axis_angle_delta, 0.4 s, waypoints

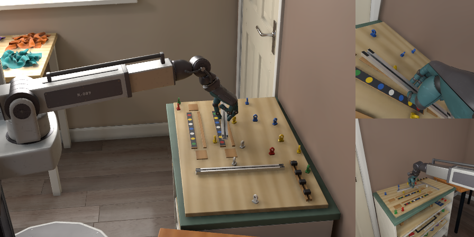R 753 -55 868, -10 0 -99, 94 -32 -10, 17, tips 15 31 122, 24 63 122, 6 63 123, -8 28 64, -17 31 57. Base. Camera 150 -1560 1793, 23 84 -50, 96 -29 -3

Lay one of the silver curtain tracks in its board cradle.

position: 0.9 2.8 -1.8; rotation: 0.08 0.08 0.99 7.3; gripper: 0.2; thumb: 0.1 1.0 -0.3; index: -0.1 -0.4 -0.1; middle: 0.0 -0.6 -0.2; ring: 0.0 0.0 0.0; little: 0.1 0.0 0.1
